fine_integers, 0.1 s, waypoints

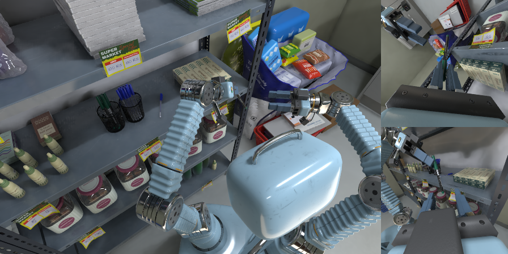R 439 -32 1012, 3 100 -8, 100 -3 3, 50. L 405 118 1069, 71 -45 -55, 19 87 -46, 13. Camera -208 144 1620, 61 13 -78, 17 -98 -3
43862,-3210,101195,-12785,-12797,-12177,4962,40462,11754,106900,-223,22301,-6509,1315

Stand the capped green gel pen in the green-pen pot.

43861,-6258,101316,-12757,-12871,-12149,4962,36920,18715,107439,-1086,21690,-3970,0
